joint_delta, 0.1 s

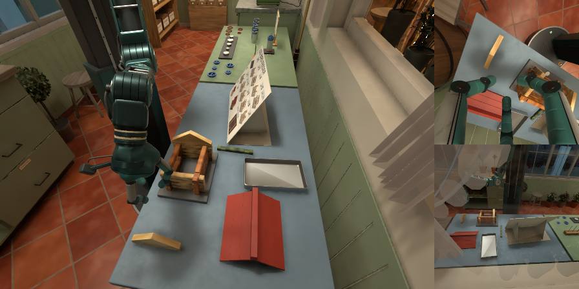R joints 36 16 92 -16 -74 -157, 421 -288 220, -3 2 -100, -50 87 3, 44, tips 0 -31 153, 26 15 152, -26 15 152. Torso joints 827. Base. Camera 747 -400 666, -46 53 -71, 77 63 -3

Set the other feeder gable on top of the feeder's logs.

R529553423513548487500t500500500i500500500m500500501
